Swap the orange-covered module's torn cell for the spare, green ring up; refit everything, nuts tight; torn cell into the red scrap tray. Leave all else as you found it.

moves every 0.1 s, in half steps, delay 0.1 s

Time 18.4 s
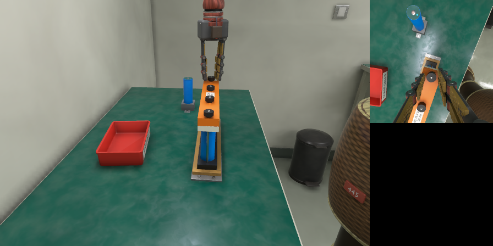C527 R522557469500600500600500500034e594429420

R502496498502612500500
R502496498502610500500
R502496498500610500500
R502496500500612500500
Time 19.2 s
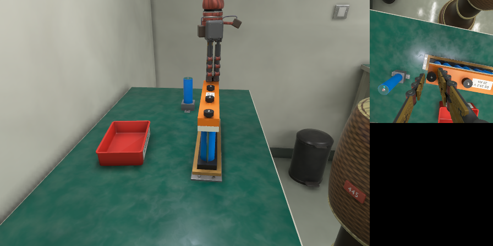C527 R522557469500600500490500401034e594429420

R502496498502612500500
R502496498502612500500
R502496498502610502500
R502496498500610502500
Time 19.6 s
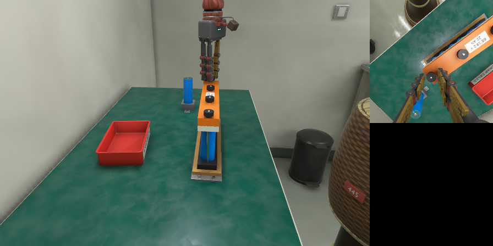C527 R522557469500600500419500441034e594429419

R504496498500610500500
R504496500500612500500
R502496498502612500500
R502496498502610500500
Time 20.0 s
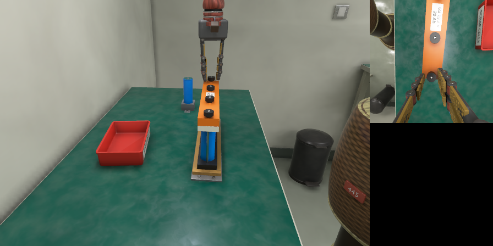C527 R522557469500600500405500531034e594429419

R502496498500610500500
R502496498500612500500
R502496498502612500500
R502496498502610500500
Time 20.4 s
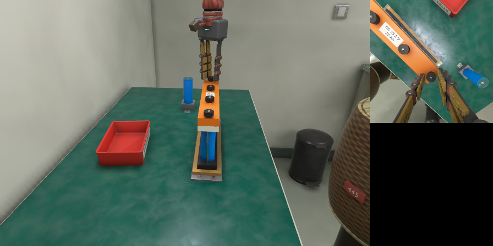C527 R522557469501600500459500591034e594429420

R502496498502610502480
R504498498502610502500
R504498498500604500500
R502496498500564500500
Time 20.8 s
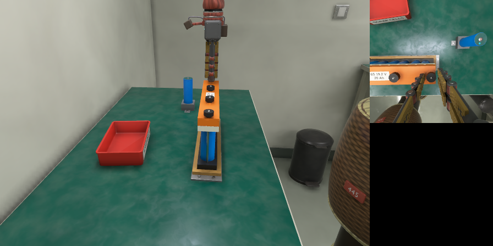C527 R522557469500600500534500594030e594429420

R502496498500522500500
hold
hold
hold
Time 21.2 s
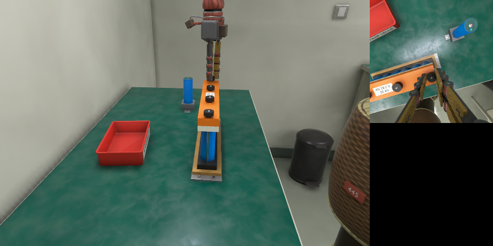C527 R522557468500600500538500593023e594429420

hold
R504496500500454500500
R504496500500408500500
R502496500500390500500
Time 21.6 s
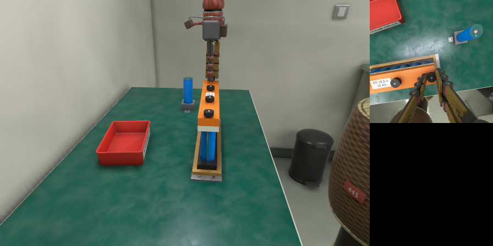C527 R522557468500600500506500600023e594429420

R502496500500388500500
R502496500500388500500
R502496500500388500500
R502496500498386500500
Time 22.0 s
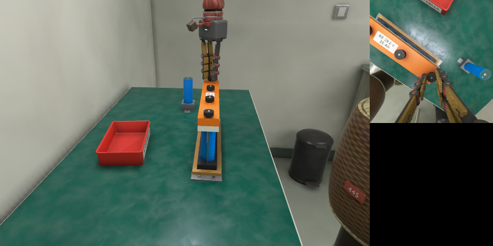C527 R522557468500600500423500564023e594429419

R502496500498386500500
R502496500498388500500
R502496500500388500500
R502496500500388500500
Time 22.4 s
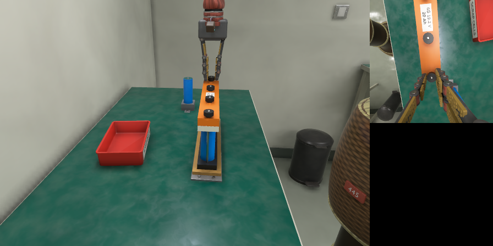C527 R522557469500600500401500485023e595429419

R500496500500388500500
R500496500500388500500
R500496498500386500500
R500496498500386500500
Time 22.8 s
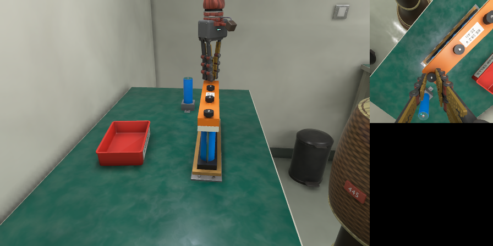C527 R522557469500600500436500423023e595429419

R500496498500388500500
R502496498500388500500
R502496498498388500500
R502496498498388500500
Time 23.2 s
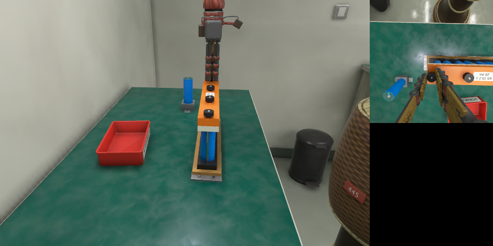C527 R522557469500600500525500403023e595429419

R502496498500388500500
R502496498500388500500
R502496498498390498500
R502496498498390498500
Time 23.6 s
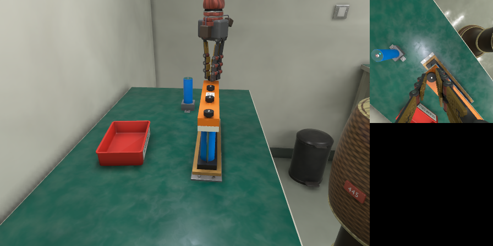C527 R522557469500600500589500454023e595429419

R502496498500388500500
R504496498500388500500
R504496498500390500500
R504496498500390500500
